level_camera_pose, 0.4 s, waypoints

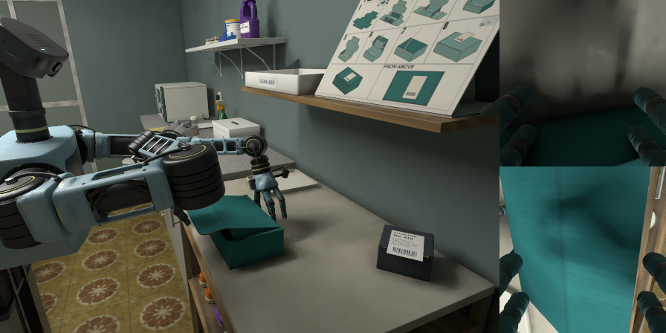R -152 383 795, 50 84 21, -77 54 -33, 96, tips 19 -56 131, 19 56 131, -19 56 131, -19 -56 131. L 52 464 882, 20 94 -29, 36 -35 -86, 80, tips 18 48 131, 19 -48 131, -19 -48 131, -19 48 131. Base. Camera 1403, -1 33 95, 100 4 0
R462596449550584521423554467096t500500500i500500500m500500500r500500500 L513616470520594471536465414080t500500500i500500500m500500500r500500500 B500500500

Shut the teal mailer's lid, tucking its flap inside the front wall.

R468599451550584521423554467096m500499499 L513616470520594471537465414080
